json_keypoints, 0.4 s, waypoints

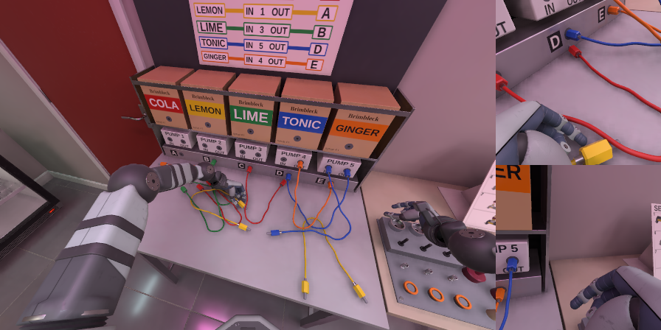R 408 -414 191, 52 37 -77, 57 -82 -1, 17, tips 13 19 105, 13 59 105, 6 36 62, -8 34 56. L 553 30 15, -52 -31 -80, -73 64 23, 15, tips 13 -19 104, 13 -57 105, 5 -37 62, -8 -34 55. Base. Head 0 45. Camera 135 -2 650, 71 0 -71, 0 -100 0
{"right": {"points": [345.7, -458.1, 283.4, 397.9, -398.7, 191.3, 418.9, -428.9, 191.1], "thumb": [12.7, 18.6, 104.6], "index": [13.2, 59.5, 105.1], "middle": [5.6, 36.5, 62.3], "ring": [-8.2, 33.6, 55.8]}, "left": {"points": [614.7, 66.6, 111.3, 539.7, 41.0, 19.5, 565.7, 18.5, 11.4], "thumb": [12.6, -19.1, 104.2], "index": [13.0, -57.4, 105.1], "middle": [4.8, -36.6, 62.1], "ring": [-8.4, -34.0, 55.4]}, "base": [0.0, 0.0, 0.000], "head": [0.001, 0.785]}

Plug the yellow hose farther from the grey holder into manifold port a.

{"right": {"points": [346.2, -458.1, 283.3, 398.4, -398.6, 191.3, 419.4, -428.7, 191.0], "thumb": [12.6, 18.8, 104.6], "index": [13.1, 59.3, 105.1], "middle": [5.6, 36.2, 61.8], "ring": [-8.2, 33.6, 55.7]}, "left": {"points": [613.9, 66.7, 108.1, 540.8, 39.4, 15.8, 561.6, 21.3, 9.0], "thumb": [12.6, -24.1, 104.2], "index": [13.0, -53.4, 105.1], "middle": [4.7, -36.7, 62.3], "ring": [-8.5, -34.0, 54.8]}, "base": [0.0, -0.1, 0.000]}
